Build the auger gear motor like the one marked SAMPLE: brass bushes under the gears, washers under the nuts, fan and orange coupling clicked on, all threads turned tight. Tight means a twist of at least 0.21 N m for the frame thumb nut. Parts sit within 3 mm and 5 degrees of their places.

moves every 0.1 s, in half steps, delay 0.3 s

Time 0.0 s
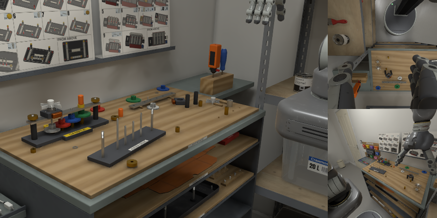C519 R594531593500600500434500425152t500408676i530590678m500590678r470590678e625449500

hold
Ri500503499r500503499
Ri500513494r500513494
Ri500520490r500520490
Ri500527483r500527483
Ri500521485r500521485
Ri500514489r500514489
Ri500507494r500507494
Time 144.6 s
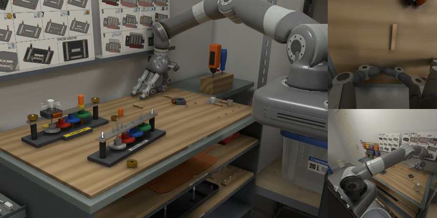C519 R496624664493600507434500425008t500482658i530624657m500513660r470620661e564523590

R526460480i500492506r500497502e538444498
R522454459500506500500i500492506r500499501
R509460432500514500500i500492505
R496466405500524500500i500492505r500497502
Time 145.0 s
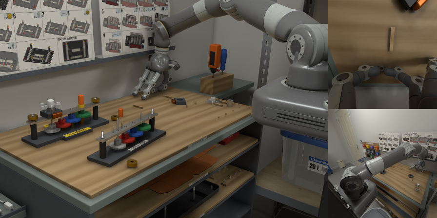C519 R498622663493600507434500425007t500482658i530617663m500513660r470610669e566518590

R493468388498534499500i500493504r500498501
R494468380498538499500i500492504
R493472378498542499500r500498501
R493474378498544499500i500494503r500496502
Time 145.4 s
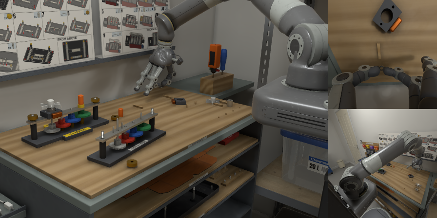C519 R500613649493599508427500432007t500482658i530607670m500513660r470609670e572500586

R492474380498544499500i500494503m500494497
R492476380498546499500r500496502e487444438
R493478378498546499500r500496502
R493478378498546499500
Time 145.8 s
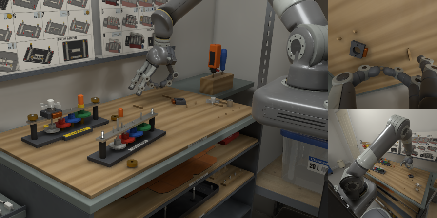C519 R498606619496599510407500462007t500482658i530598675m500513660r470604672e570478568

R493480378498546499500r500496502
R493484378498546499500
R493486378498546499500
R493488378498544499500r500498501
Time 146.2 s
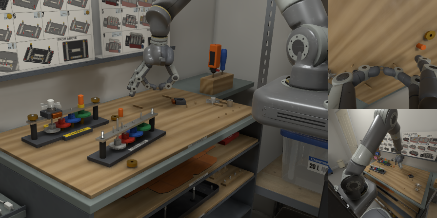C519 R497601591499599511400500497007t500482658i530595676m500513660r470600674e566467553

R491490377498542499500
R492496384498538499500
R493504397498534499500
R496508422498524499500
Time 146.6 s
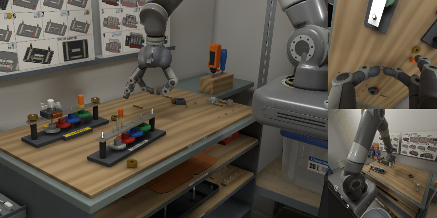C519 R495598564503599510405499531007t500482658i530595676m500513660r470598675e563461538

R497508451498512499500
R499506476
R499504491
hold
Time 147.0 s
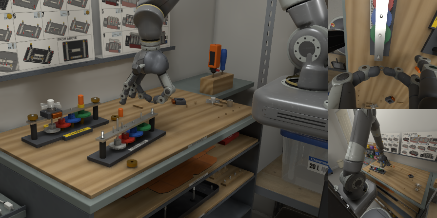C519 R494599544506599509414500551007t500482658i530595677m500512660r470597676e559460531

hold
hold
R502504501499500502500
R502510501
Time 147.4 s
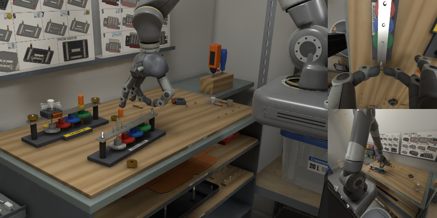C519 R494599542506599509415500552007t500482658i530595677m500512660r470597676e559460531

R502510501
R502508501
R500504500
R499502497
